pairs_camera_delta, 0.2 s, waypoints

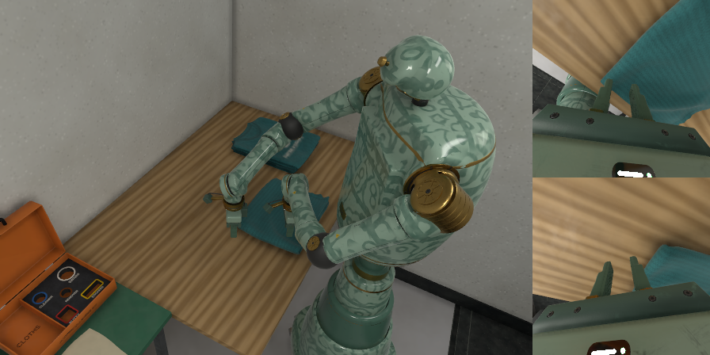R -111 177 1448, -5 75 66, -7 -66 74, 30. L 77 177 1463, -6 72 69, -8 -70 71, 30. Base. Camera 1203, 6 -75 -66

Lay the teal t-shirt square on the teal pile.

R: position x=+4 y=-4 z=+12 rotation rx=+1.3 ry=+3.6 rz=+2.8 grip=+16 | L: position x=+1 y=+5 z=+1 rotation rx=+0.8 ry=+3.6 rz=+2.8 grip=+16 | base forward=+0 left=+0 turn_left=+0.0
